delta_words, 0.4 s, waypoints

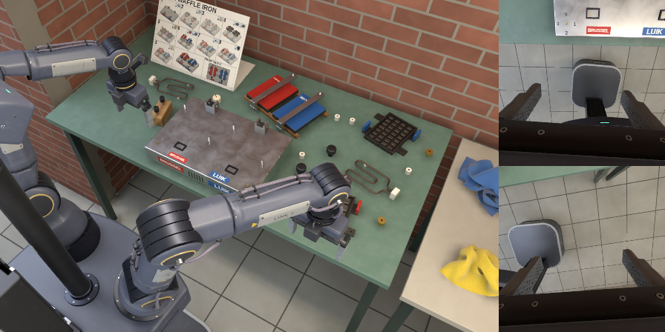R 140 925 498, 0 100 0, 83 0 -56, 110. L -349 946 931, 0 100 0, 83 0 -56, 110. Base. Camera 2096, -1 79 61, 100 1 0

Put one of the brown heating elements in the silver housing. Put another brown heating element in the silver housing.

R right 2 down 2 away 2 tipaway 0 L right 2 away 2 tipaway 0 B576486513
